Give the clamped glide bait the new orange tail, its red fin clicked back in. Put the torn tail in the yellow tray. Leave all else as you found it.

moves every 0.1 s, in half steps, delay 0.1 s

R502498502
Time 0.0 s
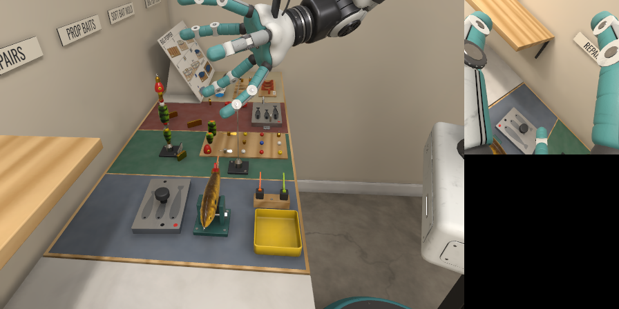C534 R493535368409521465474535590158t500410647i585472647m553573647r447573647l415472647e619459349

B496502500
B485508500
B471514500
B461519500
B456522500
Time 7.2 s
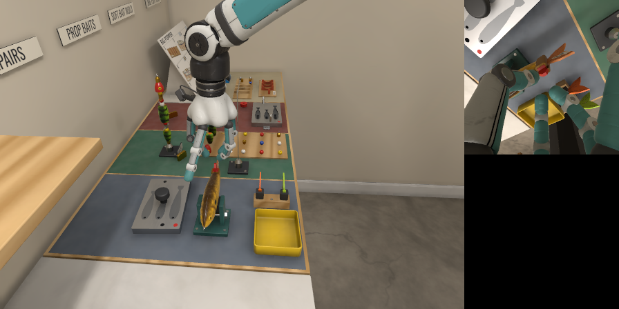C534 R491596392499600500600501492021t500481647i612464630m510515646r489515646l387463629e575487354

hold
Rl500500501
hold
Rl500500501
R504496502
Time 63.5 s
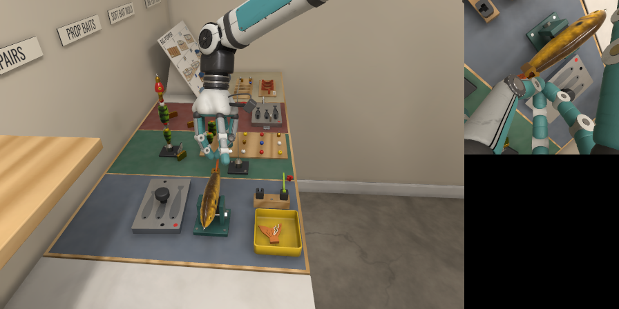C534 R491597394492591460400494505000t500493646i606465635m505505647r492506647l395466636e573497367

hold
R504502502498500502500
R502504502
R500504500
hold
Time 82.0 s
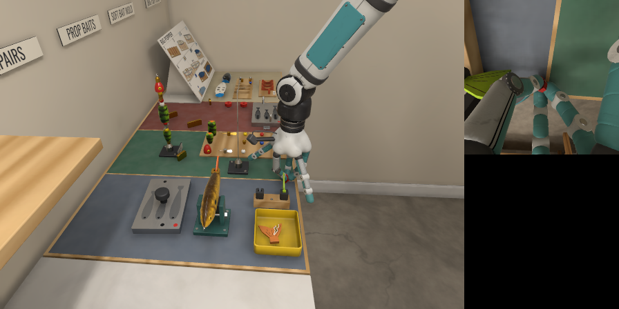C534 R539627408500600500581500559003t500491646i611464631m506507649r493507648l388464630e587484367

R502490500t500512493i495502504r508490492l506502505
R502484500i498501502l506502505
R502482500i499500500l506502504
R502480500l506502504
R502482500i499500500m492489491l506502504
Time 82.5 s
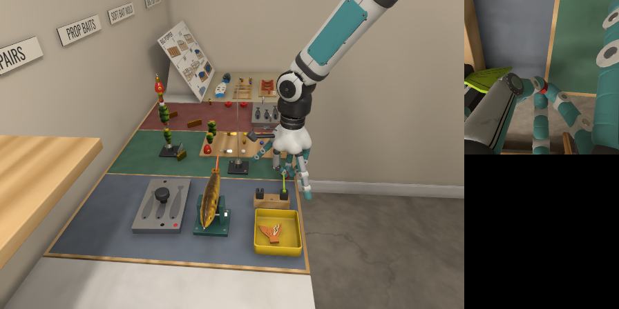C534 R539624408500600500581500559002t500492646i600468640m506507648r493508647l398467638e588482366

R502488500i495502503l507502504
Ri494502504
hold
Ri496501502l504501502
R502494498i499501500l504501502
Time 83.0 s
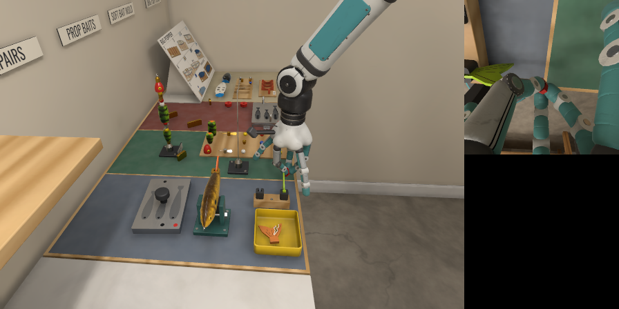C534 R539622408500600500581500559003t500492646i594469643m506508648r494508647l407469643e589481365

R500478496500502500500
R497460490500506500500i498501501l502501501
R487444475500516498500
R474434459500526498500
R457438450500532498500
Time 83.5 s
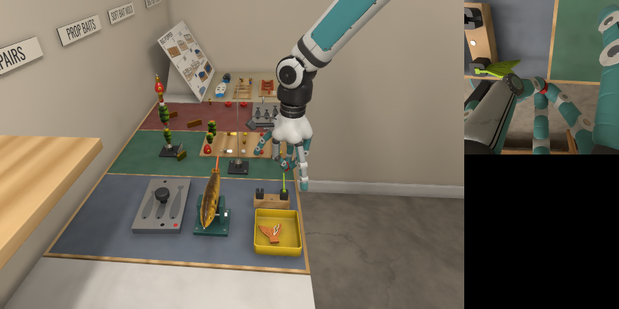C534 R537614406500600500584500554003t500492646i591471644m506508648r494508647l410471645e592478361

R443448449500534498500
R430458454500534496500
R422466462500534496500
R416476469500534498500
R411482479500536500500
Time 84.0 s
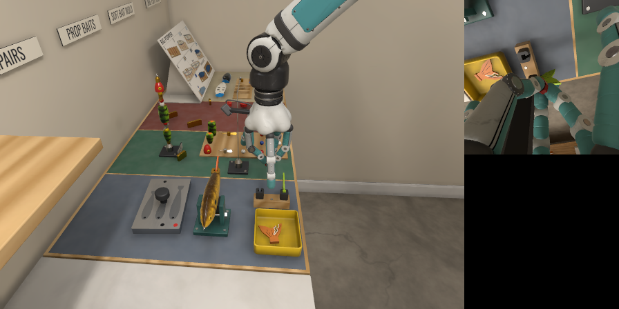C534 R521601393503600500597497525003t500492646i590471645m506508648r494508647l410471645e589476353

R408490491502536498500
R410496501502534498500t500512492i499500500m491490492r508490492
R421502510500530500500
R439506513500524500500
R465512512500514500500
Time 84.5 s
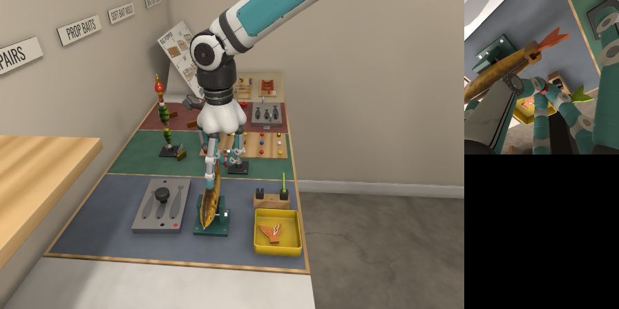C534 R496599391506600500600494494003t500493645i589471645m506508648r493508647l410471645e575487354

R486514507502506502500
hold
R502500500
hold
hold
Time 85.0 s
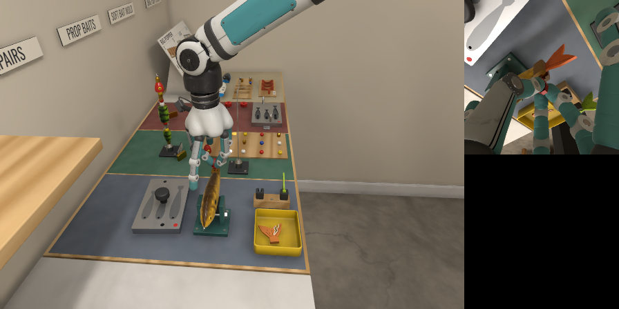C534 R491602392505600500599495487003t500493645i589471645m505508648r493508647l410471645e571492355

R504500502500500498500
R504502502500498496500
R502504502498498494500
R502504502498498494500
R504504502
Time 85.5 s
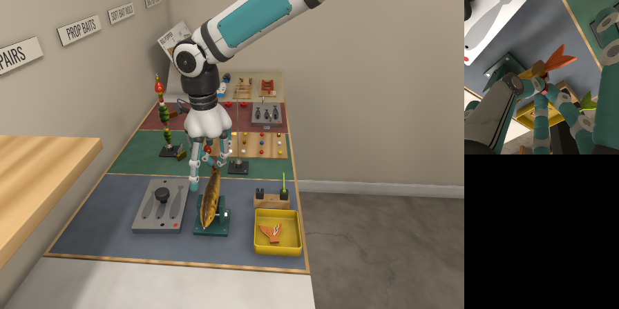C534 R491603393509600500599491488003t500493645i589471645m505508648r493508647l410471645e570494356

R504504502
R502504500
hold
R502500498
hold
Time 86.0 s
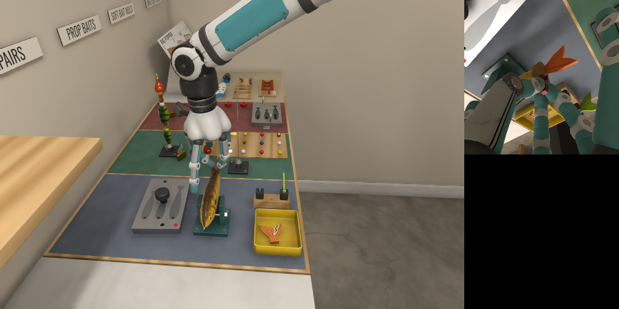C534 R491604393510600500599490488003t500493645i589471645m505508648r493508647l410471645e569495356

R504500500m492489492r509490492
hold
R504500502
hold
hold
hold
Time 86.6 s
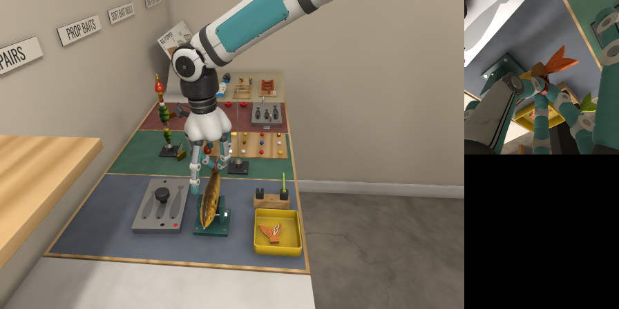C534 R491605393510600500599490488003t500493645i589471645m506508648r494509647l410471645e569495356

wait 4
R504504502
R504510502498502500500
R504514502
R504520500m493491493
R504526500
R504530500t500511494m492488492r508489493
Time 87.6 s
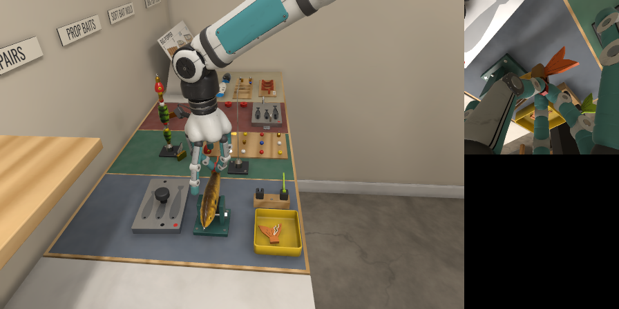C534 R491606393509600499599491487003t500493645i589471645m505508647r493509647l410471645e568496356

R504532500498500500500
R504530500
R506522500
R506512500
R504506500
